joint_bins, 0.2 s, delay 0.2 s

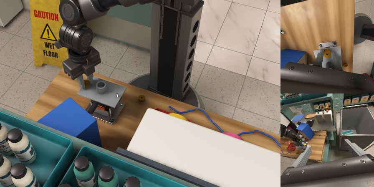R joints 20 106 12 138 -50 6 -51, 443 -372 428, 74 34 -58, 42 -91 -1, 110. L joints 108 -7 -126 84 -54 21 -102, 530 -3 121, 1 0 -100, -97 25 -1, 23. Torso joints 798. Camera 1029 536 972, -51 -33 -79, -54 84 -1

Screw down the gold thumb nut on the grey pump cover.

127 128 128 128 128 128 128 255 130 127 125 129 132 130 111 28 128
